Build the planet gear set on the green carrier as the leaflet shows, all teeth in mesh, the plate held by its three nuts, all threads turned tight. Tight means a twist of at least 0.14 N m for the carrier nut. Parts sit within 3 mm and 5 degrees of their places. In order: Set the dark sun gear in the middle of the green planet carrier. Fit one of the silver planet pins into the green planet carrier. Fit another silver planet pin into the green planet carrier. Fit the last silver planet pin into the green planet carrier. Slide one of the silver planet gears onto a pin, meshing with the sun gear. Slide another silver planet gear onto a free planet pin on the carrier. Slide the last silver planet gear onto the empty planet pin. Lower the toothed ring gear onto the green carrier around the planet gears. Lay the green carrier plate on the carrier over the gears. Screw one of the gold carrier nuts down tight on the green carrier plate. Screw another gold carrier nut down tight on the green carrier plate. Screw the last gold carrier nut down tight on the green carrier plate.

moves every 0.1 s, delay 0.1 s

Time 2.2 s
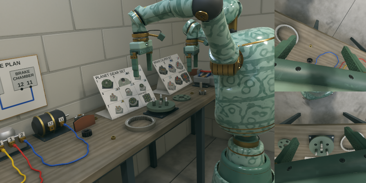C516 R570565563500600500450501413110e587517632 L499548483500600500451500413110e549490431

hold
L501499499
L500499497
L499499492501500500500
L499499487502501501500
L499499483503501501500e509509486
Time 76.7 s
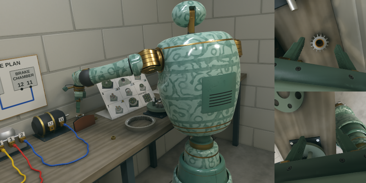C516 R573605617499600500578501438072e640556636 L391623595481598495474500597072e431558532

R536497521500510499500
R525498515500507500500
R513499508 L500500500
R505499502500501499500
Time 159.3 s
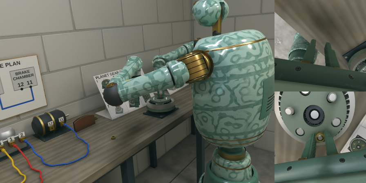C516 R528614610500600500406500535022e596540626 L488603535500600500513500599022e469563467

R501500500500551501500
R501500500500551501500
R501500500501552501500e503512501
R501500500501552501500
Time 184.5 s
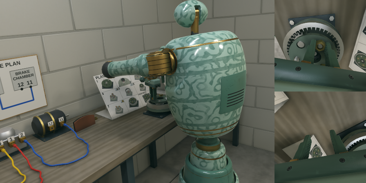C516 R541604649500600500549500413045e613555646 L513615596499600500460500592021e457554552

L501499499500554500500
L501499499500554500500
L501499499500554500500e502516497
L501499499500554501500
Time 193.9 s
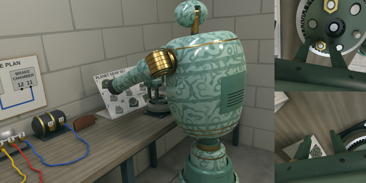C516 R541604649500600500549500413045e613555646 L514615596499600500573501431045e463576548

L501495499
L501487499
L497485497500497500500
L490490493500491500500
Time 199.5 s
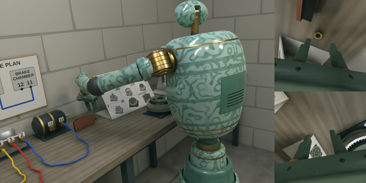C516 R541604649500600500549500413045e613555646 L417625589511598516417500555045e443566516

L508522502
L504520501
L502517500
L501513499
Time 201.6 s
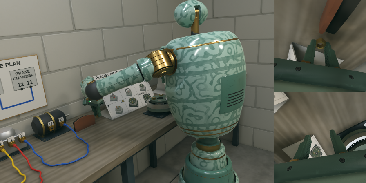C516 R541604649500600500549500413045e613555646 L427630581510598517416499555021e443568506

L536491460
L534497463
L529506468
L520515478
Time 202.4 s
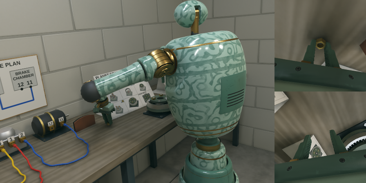C516 R541604649500600500549500413045e613555646 L444636561511598516417500555021e444563482

L500503499
hold
hold
L500500500500500500524
hold
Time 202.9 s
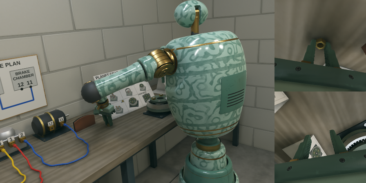C516 R541604649500600500549500413045e613555646 L444638561511598517417500555021e444563482

hold
hold
hold
L500492499
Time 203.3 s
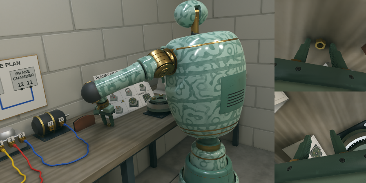C516 R541604649500600500549500413045e613555646 L444638561511598517417500555045e444563482

L500484499
L500475500499500501500
L501470500496500502500
L500472499492500505500
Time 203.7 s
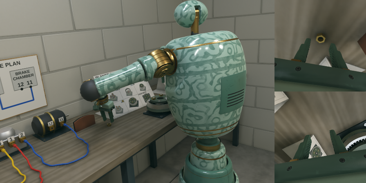C516 R541604649500600500549500413045e613555646 L444630561510598516417500555045e444561481

L500479498489500507500
L499494498490500506500
L499508499493500504500
L500509499496500503500
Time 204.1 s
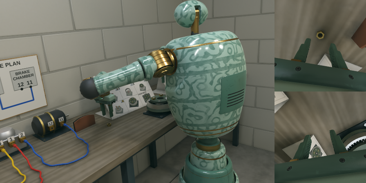C516 R541604649500600500549500413045e613555646 L444624560501600503417500555045e442560486

hold
hold
L500510500
L500520500500500499500
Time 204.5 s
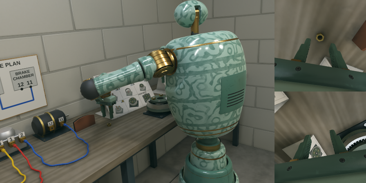C516 R541604649500600500549500413045e613555646 L444626560499600500417499555045e442561488

L500522500
L500520500
L500517500
L501514500
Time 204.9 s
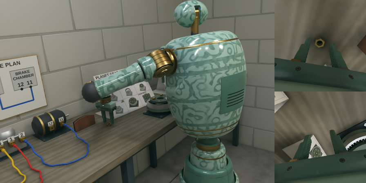C516 R541604649500600500549500413045e613555646 L444635560500600500417500555045e443565489

L501507500
L500502499
hold
hold
L500499500500500500460
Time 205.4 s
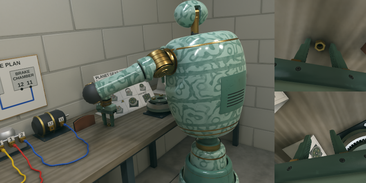C516 R541604649500600500549500413045e613555646 L444638560500600500417500555045e443567490

L500499500500500500460
L501499500500500500460
L501500499500500500490
L500498499500500500490
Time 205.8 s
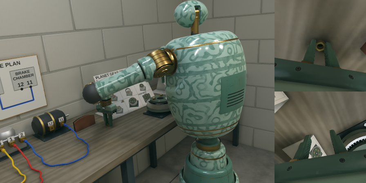C516 R541604649500600500549500413045e613555646 L444638560500600500417500555021e443567490

L500491500500500500490
L503484501
L515482505500495500500
L529482510500490500500
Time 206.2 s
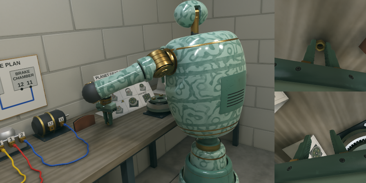C516 R541604649500600500549500413045e613555646 L444635560500600500417500555021e443565489

L540483514500487500500
L545482517500486499500
L549482517500485499500
L549482517499484499500e498499534
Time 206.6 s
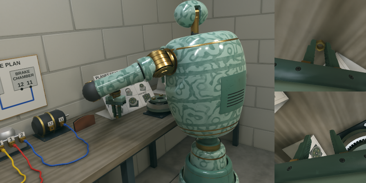C516 R541604649500600500549500413045e613555646 L460627566500600500408500540021e442566496

L548483517499484499500
L547483517500484499500
L548483517500484499500
L548482517500484499500
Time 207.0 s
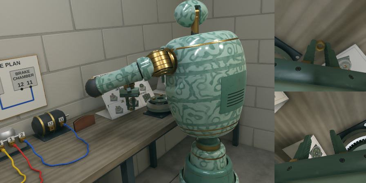C516 R541604649500600500549500413045e613555646 L480620573500600500401500517021e442565511

L548482517500484499500
L548482517500484499500
L547482517500484499500
L548482517500484499500
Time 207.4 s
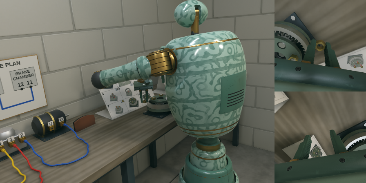C516 R541604649500600500549500413045e613555646 L501612580500600500400500494021e447560533

L548482517500484499500e526483548
L548484517500484499500e529483545
L546489517500483499500e532485540
L541495515500483499500e531489533
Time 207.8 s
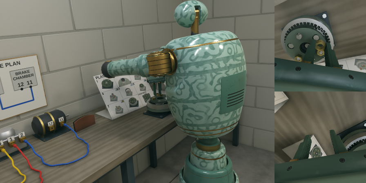C516 R541604649500600500549500413045e613555646 L522605588500600500405500470021e459552554

L528505510500486499500e521499520
L515512505500490499500e511508509
L505509502501495499500
L501503500
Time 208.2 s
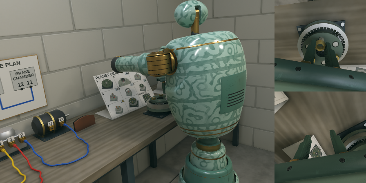C516 R541604649500600500549500413045e613555646 L535606592500600499413500451021e469551564

L500500499
hold
hold
hold
L496507500
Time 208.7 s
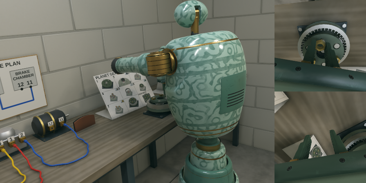C516 R541604649500600500549500413045e613555646 L535607592500600500413500450021e469551564

L493513501
L494512500
L498508500
L501507499
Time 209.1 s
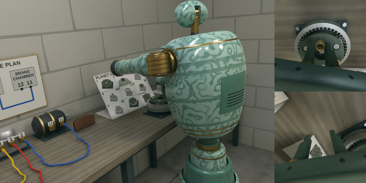C516 R541604649500600500549500413045e613555646 L533611593500600500413500450021e468555562

L500506500501503500500
L500504500501522501500
L500501501501542501500e502516497
L500501501500552501500
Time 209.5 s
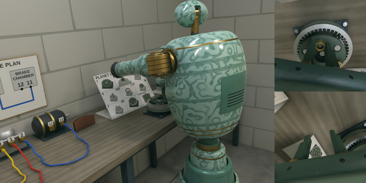C516 R541604649500600500549500413045e613555646 L533614592500600500408500462022e468557562

L500501501501553501500e503518497
L500501501501553501500
L500501501501554501500e504519496
L500501501501555501500
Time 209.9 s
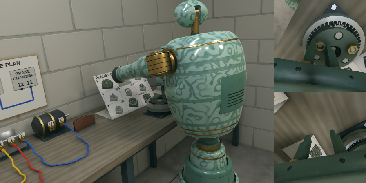C516 R541604649500600500549500413045e613555646 L533614592500600500407500538021e469564560

L500501501501555501500e505519496
L500501501501554501500
L500501501502553501500e506518496
L500501501502554501500
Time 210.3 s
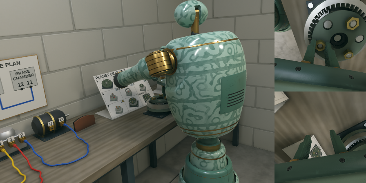C516 R541604649500600500549500413045e613555646 L533614592500600500463500593021e470571559

L500500501501554501500e508520495
L500500501501555501500
L500500501502554501500e505512496
L500500501502554501500e501504498
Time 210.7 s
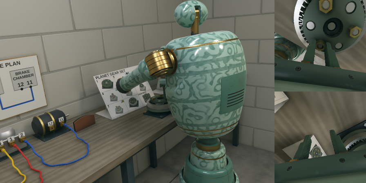C516 R541604649500600500549500413045e613555646 L533614592500600500541500591021e473579557

L500500501501554501500e500502499
L500500500501554501500e500502499
L500500500501554501500e499500499
L499500500501554501500
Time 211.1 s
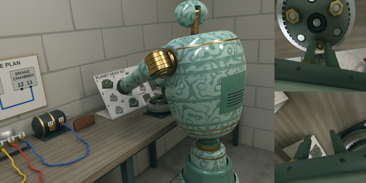C516 R541604649500600500549500413045e613555646 L533614592500600500594500534021e474580556

L499500500501553501500e500503499
L499500500501553501500e498499500
L499500500501554501500e498497500
L499500500501554501500e500499500
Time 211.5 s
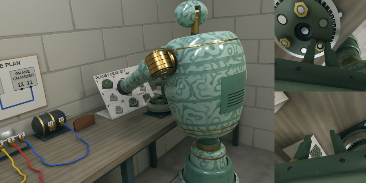C516 R541604649500600500549500413045e613555646 L533614592500600500590500456021e474580556

L499500500501554501500e500501500
L499500500501554501500
L499500501501549501500
L498500501501531501500
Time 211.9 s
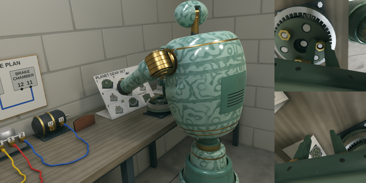C516 R541604649500600500549500413045e613555646 L534614592501600500530499405021e474581556

hold
hold
hold
L498500501501500501512
